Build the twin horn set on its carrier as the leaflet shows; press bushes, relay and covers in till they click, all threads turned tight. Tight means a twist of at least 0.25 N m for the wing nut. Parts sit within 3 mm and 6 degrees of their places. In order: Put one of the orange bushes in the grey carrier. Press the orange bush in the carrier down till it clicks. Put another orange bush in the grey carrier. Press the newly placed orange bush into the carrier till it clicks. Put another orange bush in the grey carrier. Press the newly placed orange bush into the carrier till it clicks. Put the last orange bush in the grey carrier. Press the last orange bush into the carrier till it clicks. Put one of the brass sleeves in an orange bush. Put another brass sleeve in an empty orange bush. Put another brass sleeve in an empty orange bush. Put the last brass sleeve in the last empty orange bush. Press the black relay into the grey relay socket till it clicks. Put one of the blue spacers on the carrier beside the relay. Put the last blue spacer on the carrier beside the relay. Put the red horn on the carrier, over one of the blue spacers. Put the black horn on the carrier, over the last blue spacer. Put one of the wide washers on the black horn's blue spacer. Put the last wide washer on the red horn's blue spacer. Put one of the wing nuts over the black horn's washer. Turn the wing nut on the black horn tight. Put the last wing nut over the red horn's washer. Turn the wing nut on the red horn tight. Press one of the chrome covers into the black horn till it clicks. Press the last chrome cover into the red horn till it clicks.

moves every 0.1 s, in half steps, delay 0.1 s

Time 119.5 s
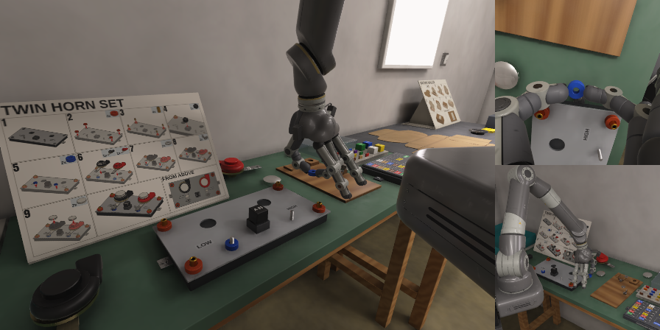C521 R541566399515598515569500428018t500476658i530610669m500518660r470606671e534421327

R444500393498462501500i500499500
R443502396498462501500
R452506412499468498500m500497499e515488451
R468510435499478498500i500501500r500502499e505496470
R481510462498488501500i500503499r500503498e499500486
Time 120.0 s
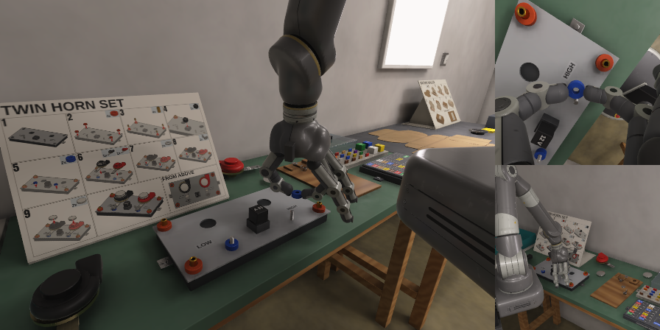C521 R526566371509598519590500456018t500476658i530606670m500518660r470605671e539415309

R492506486i500503498r500504498
hold
R500500500
hold
R500506500
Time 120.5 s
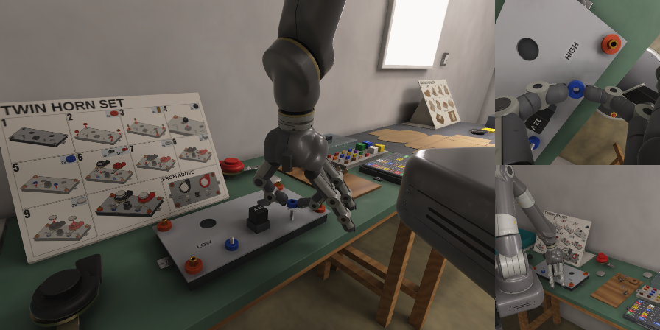C521 R523568366508598519592500461018t500476658i530609669m500518660r470610668e538415307

R502516499
R502524499
R502526499
R502524499
R500522500
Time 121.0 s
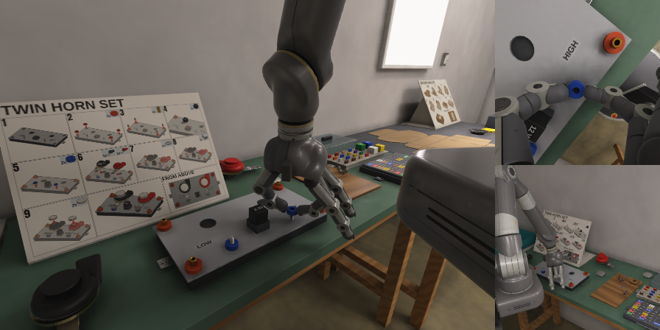C521 R523572366508598519592500461018t500476658i530610668m500518660r470610668e535417309

R500516500
hold
hold
hold
hold
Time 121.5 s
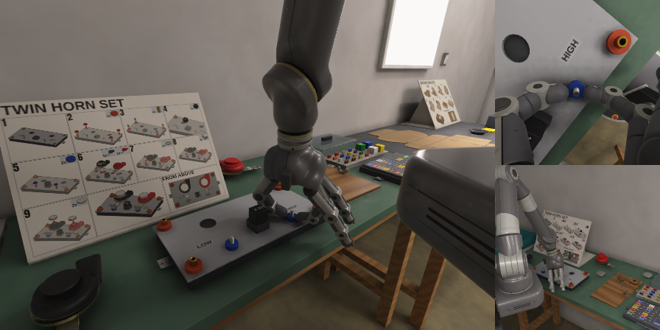C521 R523576366508598519592500461018t500476658i530610668m500518660r470610668e532419312

Rt500501499m500498499
Rt500501500m500499500
Rt500498500m500502500
Rt500497500m500503500
Rt500495500m500504500
Ri500501499m500505500r500501499
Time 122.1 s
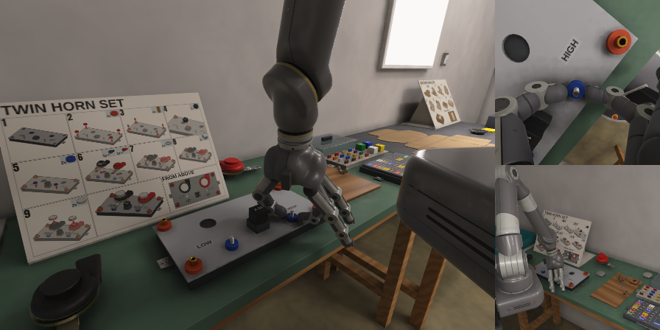C521 R523576366508598519592500461023t500474658i530610668m500520660r470610668e532419312

Rt500499500i500508495r500508495
Ri500511492r500511492
Rt500501500i500510492r500510492
Ri500507494
R500488500i500505496r500503497
